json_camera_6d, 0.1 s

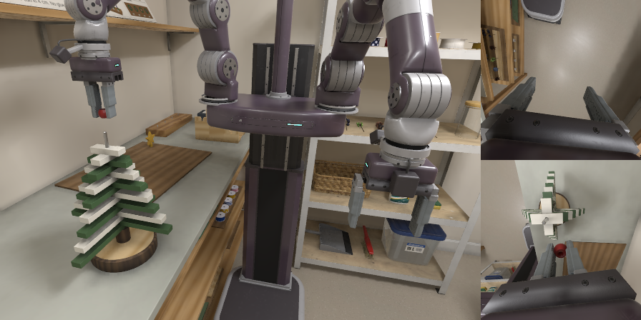R -325 -115 661, -3 92 39, -99 -6 8, 24. L 256 112 495, -2 92 39, 98 10 -19, 94. Base. Camera 531, 2 -92 -39
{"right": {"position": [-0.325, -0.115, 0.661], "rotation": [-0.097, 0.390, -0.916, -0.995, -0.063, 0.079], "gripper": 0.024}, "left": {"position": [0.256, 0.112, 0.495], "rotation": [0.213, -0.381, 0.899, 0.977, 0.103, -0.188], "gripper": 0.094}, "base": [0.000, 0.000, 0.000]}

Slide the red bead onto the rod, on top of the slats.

{"right": {"position": [-0.323, -0.109, 0.646], "rotation": [-0.098, 0.384, -0.918, -0.995, -0.061, 0.080], "gripper": 0.000}, "left": {"position": [0.256, 0.112, 0.495], "rotation": [0.213, -0.381, 0.900, 0.977, 0.103, -0.188], "gripper": 0.094}, "base": [0.000, 0.000, 0.000]}
